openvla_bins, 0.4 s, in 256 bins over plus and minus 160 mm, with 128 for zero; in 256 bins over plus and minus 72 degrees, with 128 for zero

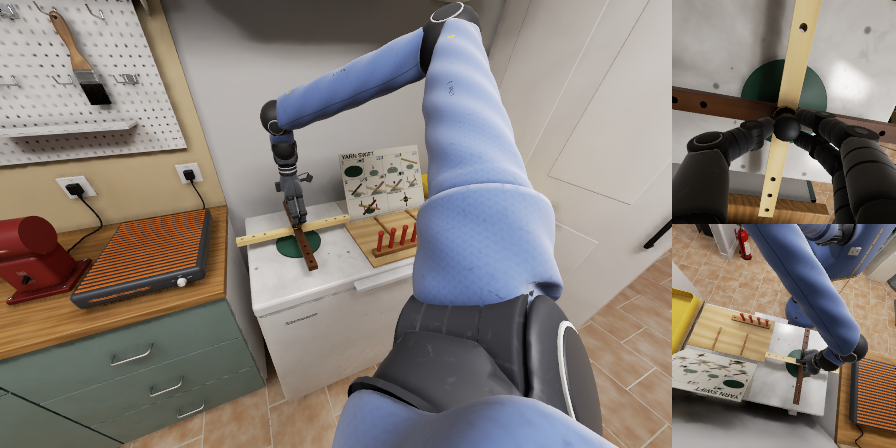R -153 -23 844, 3 82 57, 47 49 -73, 22, tips 0 -22 176, 15 23 178, -15 22 177. Base. Head -49 35. Camera 589, 0 -82 -58

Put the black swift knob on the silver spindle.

130 128 128 128 190 172 12 128 128 128 128 128 128 128 128 128 128 128 128 128 128
